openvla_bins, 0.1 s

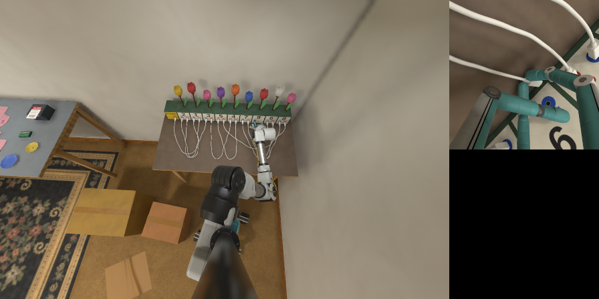R 237 -176 1316, -15 -27 95, -18 -94 -29, 35, tips 0 53 154, 9 4 198, -8 4 198. Base. Head -72 66. Camera 1992, 0 -40 -91

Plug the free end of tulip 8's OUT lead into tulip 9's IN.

128 129 124 127 130 134 30 128 128 128 128 128 128 128 128 128 128 128 128 128 128
